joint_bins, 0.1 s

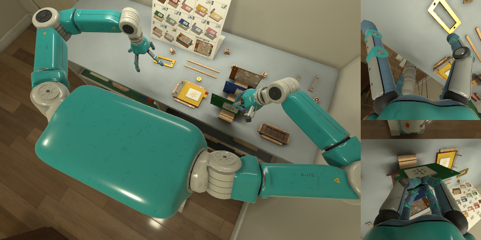R joints 50 90 -49 128 108 -62 6, 350 -275 165, 3 45 -89, 76 57 31, 2, tips 0 -7 123, 7 0 123, 0 8 122, -8 0 122. L joints 79 58 -69 113 -90 88 66, 427 199 163, 5 -1 -100, 99 -10 5, 124, tips 0 69 123, 93 0 111, 0 -69 123, -95 0 110. Torso joints 436. Base. Camera -13 -217 845, 29 19 -94, 39 -92 -6

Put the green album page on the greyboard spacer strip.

142 111 127 119 131 115 141 0 128 128 128 128 128 128 129 129 129 127 128 129 133 120 128 139 115 127 149 250 128 128 128 128 128 128 128 128 128 128 128 128 128 128 128 128
